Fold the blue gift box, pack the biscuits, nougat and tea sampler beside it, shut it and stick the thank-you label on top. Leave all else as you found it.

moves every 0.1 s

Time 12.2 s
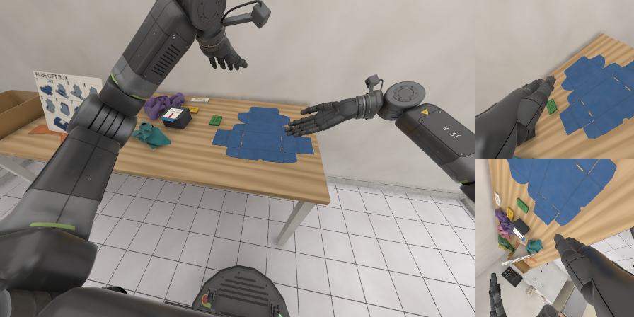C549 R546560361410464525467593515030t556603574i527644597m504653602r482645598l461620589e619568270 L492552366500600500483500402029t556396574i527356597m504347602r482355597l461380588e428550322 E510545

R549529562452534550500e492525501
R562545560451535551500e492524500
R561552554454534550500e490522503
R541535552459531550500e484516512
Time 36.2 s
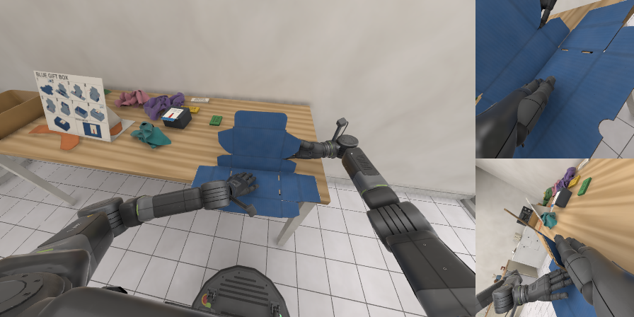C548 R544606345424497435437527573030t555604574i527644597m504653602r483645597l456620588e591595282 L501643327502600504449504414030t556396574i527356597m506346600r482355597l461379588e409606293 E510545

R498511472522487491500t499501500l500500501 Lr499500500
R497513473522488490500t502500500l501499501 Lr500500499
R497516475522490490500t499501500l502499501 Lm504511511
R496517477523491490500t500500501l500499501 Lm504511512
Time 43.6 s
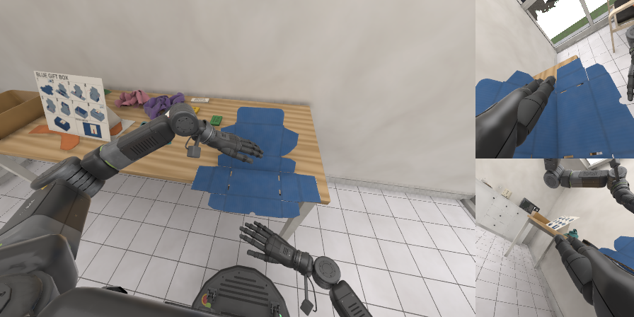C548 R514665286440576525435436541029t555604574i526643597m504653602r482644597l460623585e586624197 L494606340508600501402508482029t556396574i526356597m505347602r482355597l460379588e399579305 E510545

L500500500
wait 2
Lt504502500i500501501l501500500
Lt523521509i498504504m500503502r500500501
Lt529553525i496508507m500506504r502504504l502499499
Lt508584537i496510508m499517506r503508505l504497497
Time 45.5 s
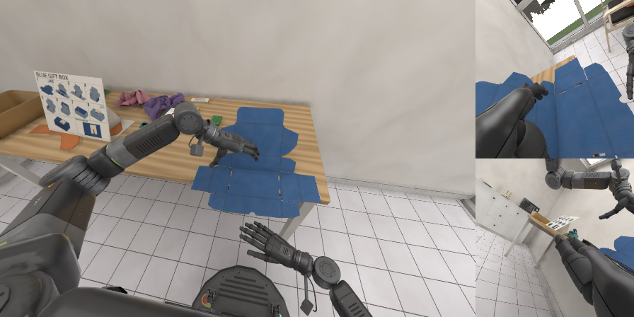C548 R514665286440576525435436541029t555604574i526643597m504653602r482644597l460623585e586624197 L496607341506600500401506487096t515530612i521377612m504375613r488375610l471381591e402580307 E510545

L504502502500503502500t500491505i500504502m500502500r500504503l500502502
L505502503500503501500t500501500i500503503m500504504r500505504l500504503
L505503503500503501500t500498502i500510507m500510508r500509507l500505505
L505503503500504501500t500495503i500510507m500511508r500506504l500505504
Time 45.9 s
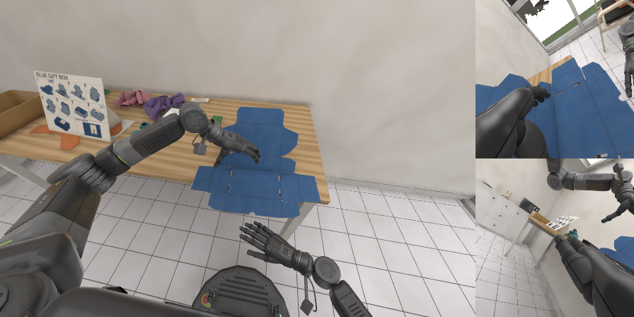C548 R514665286440576525435436541029t555604574i526643597m504653602r482644597l460623585e586624197 L498608342504600500400504491096t515525615i521382617m504381618r488382615l472388596e405580308 E510545

L504502503500504501500t500492505i500512507m500512507r500506504l500507505
L504502502500503501500t500493504i500504503m500505503r500506503l500504503
L504503502500503502500t500494504i500505503m500505503r500506503l500504503
L503503502500503502500t500493503i500505502m500505501r500506503l500505503
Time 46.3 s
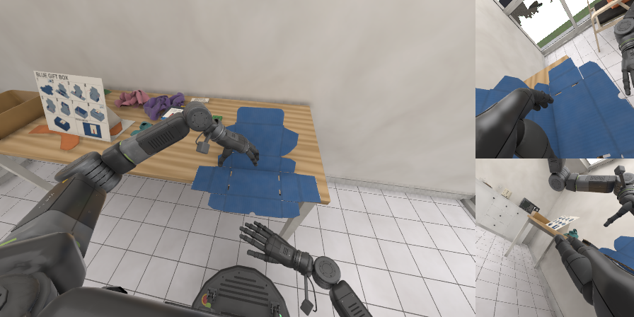C548 R514665286440576525435436541029t555604574i526643597m504653602r482644597l460623585e586624197 L499609343503600500400503496096t515517621i521391623m504391624r488389620l472393600e408580310 E510545

L503503502499503501500t500493503i500506502m500505501r500510502l500505503
L503503502499503501500t500494502i500504501m500504500r500505501
L503504502500503501500t500491502i500507501m500506501r500505500l501505503
L503503502501503501500t500492500i500507500m500506500r500504500l501505503
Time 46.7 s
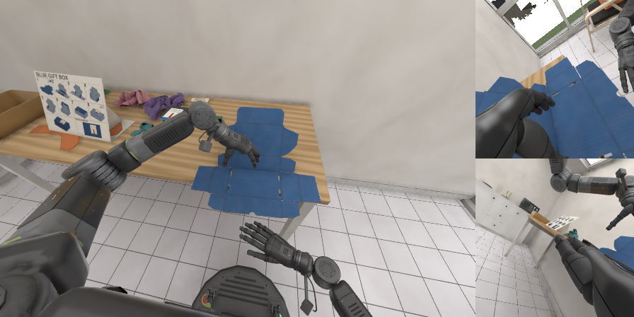C548 R514665286440576525435436541029t555604574i526643597m504653602r482644597l460623585e586624197 L500611344500600499400500501093t515507624i521399625m504398625r488398622l472399604e411580311 E510545

L504510502500503501500t500495500i500506500m500505500r500504500
L506520504t500497500i500503500m500505500r500504500l500503501
L505533504500501501500t500493501i500505501m500503500r500504500
L503540504t500488501i500507501m500503500e503513495
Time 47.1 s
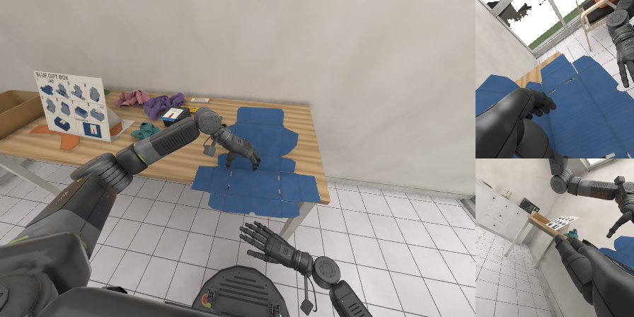C548 R514665286440576525435436541029t555604574i526643597m504653602r482644597l460623585e586624197 L502619345499600499400499504079t515500625i521407626m504405625r488404622l473407608e413584311 E510545

L501539502t500501500i500501500m500501500
L499533502t500505499i500497499
L499525500
L500519500
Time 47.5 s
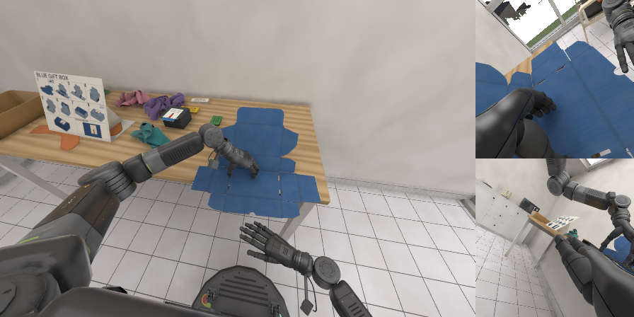C548 R514665286440576525435436541029t555604574i526643597m504653602r482644597l460623585e586624197 L502634346499600499400499504078t515500625i521407625m504406625r488405622l473408608e414589309 E510545

L500515500i500499500
L499514500500500500500
L498516500m499498501
hold
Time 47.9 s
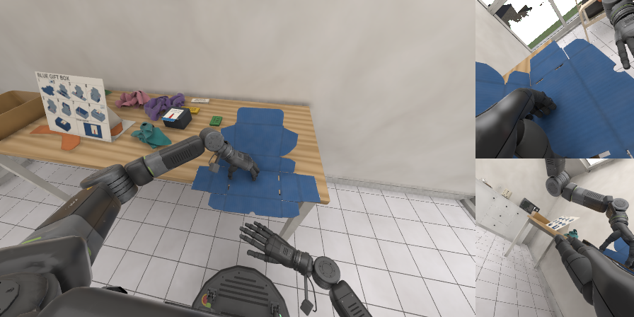C548 R515665286440576525435436541029t555604574i526643597m504653602r482644597l460623585e586624198 L503636347501600500400501504079t515501624i521406625m505408624r488405622l473408608e415590309 E510545

Lm499496501
Lm498496502
Lm498495502
R500499504
R498499517500499500500 Li500499500m498494502
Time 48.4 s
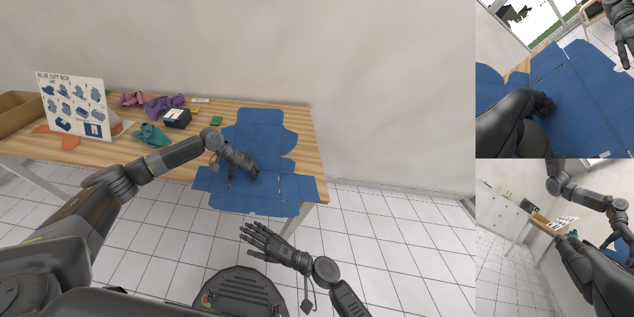C548 R515665287440576525435436541029t555604574i526643597m504653602r482644597l460623585e586624199 L503636347501600500400501504079t515501624i521406625m505408624r488405622l473408608e415591309 E510545

R496498529499497500500 Lm498493503
R497492532498497498500 Lt501498501
R499485524497497494500 Lm498492502
R503475511494498489500 Lm497491502
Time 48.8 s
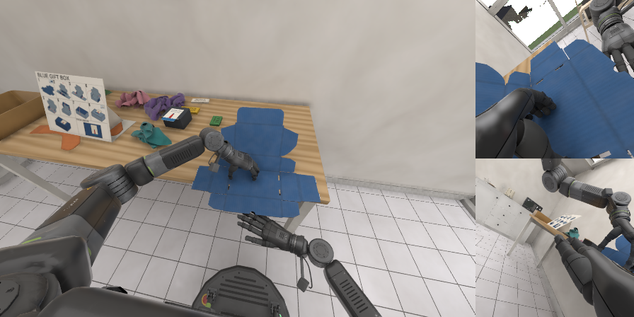C548 R514662297442579521431439540029t555604574i526643597m504653602r482644597l460623585e588626211 L504636347501600500400501504079t515501624i521406625m505409625r488405622l473408608e415591309 E510545

R506467500492499484500r500499501
R507462498491501482500r500499501 Lm497490502
R506461503490502481500 Lm497489502
R505462511491504481500r500502499
